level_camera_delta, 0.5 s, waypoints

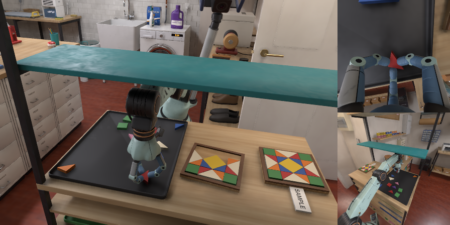R -53 534 587, 0 100 -1, 51 -1 -86, 19, tips 0 -18 133, 15 8 133, -15 8 134. Base. Camera 547, 2 47 88, 100 -4 0

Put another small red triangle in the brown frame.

R500486499498501500485t500505496i491496494m509495494 B500500500
